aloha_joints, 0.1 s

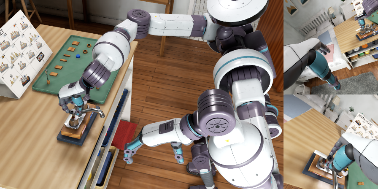R joints 127 -8 -89 70 58 -92 89, 797 309 986, -1 0 -100, 98 -22 -1, 11, tips 22 37 153, 23 80 155, 8 56 79. L joints 15 78 72 104 87 -108 3, 451 679 1229, 1 0 -100, -100 0 -1, 119, tips 21 14 152, 30 -130 154, 6 -130 154. Torso joints 351. Camera 505 1171 1927, 0 -73 -68, -100 -6 6
[0.265, 1.363, 1.256, 1.818, 1.525, -1.878, 0.054, 1.00, 0.021, 0.014, 0.152, 0.030, -0.130, 0.154, 0.006, -0.130, 0.154, 2.224, -0.138, -1.556, 1.219, 1.009, -1.604, 1.560, 0.09, 0.022, 0.037, 0.153, 0.023, 0.080, 0.155, 0.008, 0.056, 0.079, 0.351]

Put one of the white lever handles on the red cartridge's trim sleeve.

[0.265, 1.363, 1.257, 1.818, 1.525, -1.878, 0.054, 1.00, 0.021, 0.014, 0.152, 0.030, -0.130, 0.154, 0.006, -0.130, 0.154, 2.224, -0.142, -1.556, 1.216, 1.009, -1.605, 1.560, 0.00, 0.023, 0.052, 0.148, 0.026, 0.065, 0.150, 0.008, 0.055, 0.079, 0.351]
